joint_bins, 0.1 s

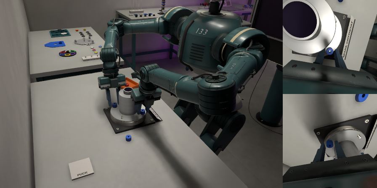R joints 83 35 -94 103 -92 68 -21, 441 -57 57, 1 29 -96, -100 2 -1, 31. L joints 90 35 -104 121 -96 62 -5, 347 40 56, -1 -28 -96, -100 2 1, 30. Torso joints 400. Base. Camera 676 739 593, -36 -78 -51, -91 40 2

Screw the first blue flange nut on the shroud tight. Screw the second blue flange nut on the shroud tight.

127 123 130 117 138 137 83 83 126 127 129 135 111 133 178 83 128 128 128 128
